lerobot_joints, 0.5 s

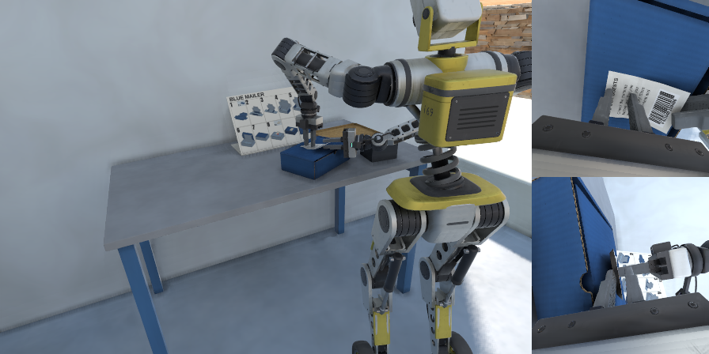R joints 57 3 -105 76 -75 -23 49, 425 235 104, 39 92 -7, 3 6 100, 16. L joints -67 143 32 87 117 -50 -18, 484 293 92, 0 0 -100, -74 -67 0, 25. Torso joints 444. Base. Camera -852 523 575, 91 -2 -42, -6 -99 -8
{"right_j1.pos": 57.5, "right_j2.pos": 2.8, "right_j3.pos": -104.9, "right_j4.pos": 76.3, "right_j5.pos": -74.9, "right_j6.pos": -23.4, "right_j7.pos": 48.8, "right_grip.pos": 15, "left_j1.pos": -66.7, "left_j2.pos": 142.9, "left_j3.pos": 31.6, "left_j4.pos": 87.4, "left_j5.pos": 116.9, "left_j6.pos": -50.2, "left_j7.pos": -17.6, "left_grip.pos": 23, "t1.pos": 444.2, "forward.pos": 0.0, "left.pos": 0.0, "turn_left.pos": 0.0}

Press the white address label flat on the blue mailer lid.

{"right_j1.pos": 58.0, "right_j2.pos": 8.2, "right_j3.pos": -105.0, "right_j4.pos": 83.9, "right_j5.pos": -70.8, "right_j6.pos": -24.3, "right_j7.pos": 43.4, "right_grip.pos": 15, "left_j1.pos": -67.0, "left_j2.pos": 143.1, "left_j3.pos": 31.3, "left_j4.pos": 87.5, "left_j5.pos": 116.6, "left_j6.pos": -49.6, "left_j7.pos": -17.3, "left_grip.pos": 23, "t1.pos": 444.0, "forward.pos": 0.1, "left.pos": 0.0, "turn_left.pos": 0.0}
